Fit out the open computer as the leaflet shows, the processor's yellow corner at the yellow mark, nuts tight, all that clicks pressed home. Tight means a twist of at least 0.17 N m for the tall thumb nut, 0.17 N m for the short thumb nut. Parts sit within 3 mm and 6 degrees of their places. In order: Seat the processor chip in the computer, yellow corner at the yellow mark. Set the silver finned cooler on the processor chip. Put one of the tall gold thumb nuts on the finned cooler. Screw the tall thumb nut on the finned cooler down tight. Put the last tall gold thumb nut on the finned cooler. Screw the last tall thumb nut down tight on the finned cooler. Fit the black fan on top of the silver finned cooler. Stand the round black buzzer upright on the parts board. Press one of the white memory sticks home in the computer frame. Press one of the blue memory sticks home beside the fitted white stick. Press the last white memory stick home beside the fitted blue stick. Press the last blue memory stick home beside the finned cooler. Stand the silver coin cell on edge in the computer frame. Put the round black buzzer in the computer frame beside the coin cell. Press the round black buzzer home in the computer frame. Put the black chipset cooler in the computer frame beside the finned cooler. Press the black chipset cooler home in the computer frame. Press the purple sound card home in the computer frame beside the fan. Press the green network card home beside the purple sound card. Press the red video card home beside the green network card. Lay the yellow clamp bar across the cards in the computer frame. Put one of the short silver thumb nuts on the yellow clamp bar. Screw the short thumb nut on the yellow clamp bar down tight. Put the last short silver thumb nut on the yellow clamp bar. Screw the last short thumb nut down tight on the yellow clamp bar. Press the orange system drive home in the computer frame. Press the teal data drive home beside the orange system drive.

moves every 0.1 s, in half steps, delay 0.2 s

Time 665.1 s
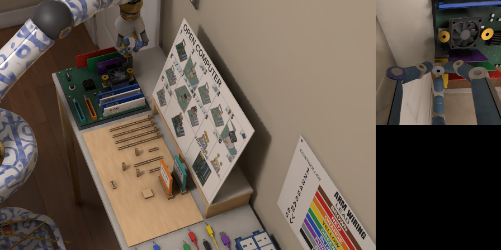C552 R475848599499600503401498515025t500480646i517510646m482511646e432761533

hold
hold
hold
R500500500t500503500i497498500m503499500
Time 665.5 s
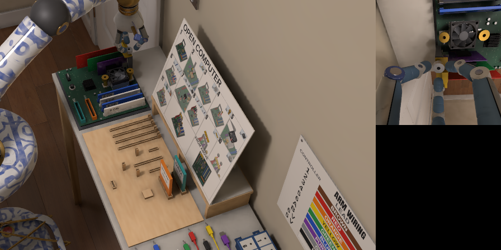C552 R475847599501600499401501515029t500478647i519511647m481511647e431761534

Rt500506500i495497500m505497500
hold
Rt500506500i495497500m505497500
Rt500506500i495497500m505497500
Rt500506500i495497500m505497500
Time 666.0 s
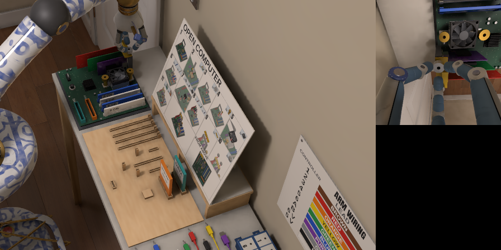C552 R475847599501600499401501515019t500483647i515509647m485509647e431761534

Rt500506500i495497500m505497500
Rt500506500i495497500m505497500
Rt500506500i495497500m505497500
Rt500505499i495497499m506497499
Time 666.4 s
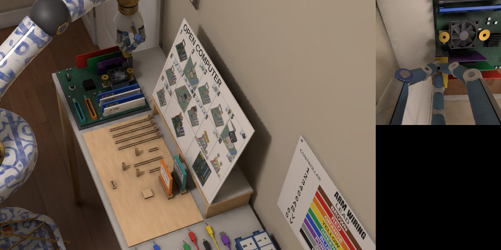C552 R475847599501600499401501515006t500490647i510506647m490506647e431761534

R500502500t500505497i493496496m507496496
R500510500t500505497m507496496
R500518500500506500500i494496497
R500516500500524500500t500505498
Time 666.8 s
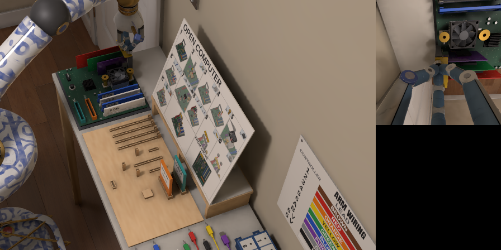C552 R475847599501600499401501515000t500493647i507504647m493504647e432761534

R502516499500550500500t500517491i480488486m520488486
R502516499500580503500t500528480i467481469m533481469
R500516500500604503500t500534473i461477458m539477458
R500516500498616501500
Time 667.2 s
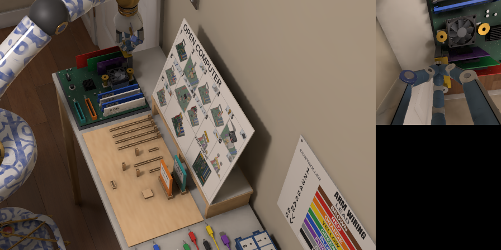C552 R475848599501600500408501539000t500495646i506504646m494504646e430761535

R499514498500618500500t500532474i462478459m537477459
R500514500500618500500
R500514500498618501500
R498514501498618501500
